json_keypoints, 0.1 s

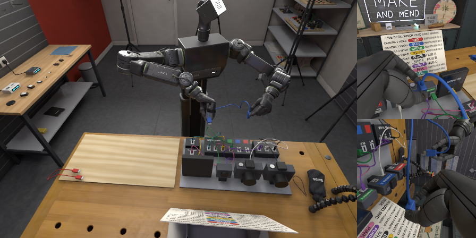R 532 -141 316, 71 -15 -69, 23 97 3, 7, tips 13 25 105, 13 52 105, 6 37 53, -9 36 47, -18 35 42. L 563 47 322, -15 -66 -74, -94 34 -11, 7, tips 13 -25 104, 13 -52 105, 6 -38 53, -9 -35 47, -18 -35 43. Base. Camera 1144 -426 925, -72 16 -68, 25 97 -4
{"right": {"points": [447.1, -124.0, 398.2, 529.4, -154.7, 315.3, 535.5, -128.2, 316.0], "thumb": [13.2, 24.7, 104.6], "index": [13.0, 51.5, 105.0], "middle": [5.6, 37.4, 52.9], "ring": [-8.7, 36.1, 46.8], "little": [-18.4, 35.3, 42.3]}, "left": {"points": [581.0, 126.2, 410.3, 550.0, 51.9, 320.4, 575.4, 42.7, 323.3], "thumb": [12.6, -25.4, 104.3], "index": [12.8, -52.2, 105.1], "middle": [5.5, -38.0, 52.9], "ring": [-8.8, -35.1, 46.9], "little": [-18.3, -34.6, 42.5]}, "base": [0.0, 0.0, 0.000]}

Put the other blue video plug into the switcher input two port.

{"right": {"points": [448.7, -119.8, 398.0, 531.7, -147.1, 315.2, 536.2, -127.7, 315.6], "thumb": [15.1, 43.4, 98.4], "index": [16.3, 33.8, 98.2], "ring": [-9.0, 35.5, 46.5], "little": [-18.1, 35.3, 42.2]}, "left": {"points": [582.8, 130.7, 409.0, 555.0, 54.8, 319.8, 573.7, 48.1, 321.9], "thumb": [14.7, -44.8, 97.4], "index": [15.9, -34.2, 98.1], "ring": [-8.5, -34.9, 47.1], "little": [-17.9, -34.6, 42.4]}}
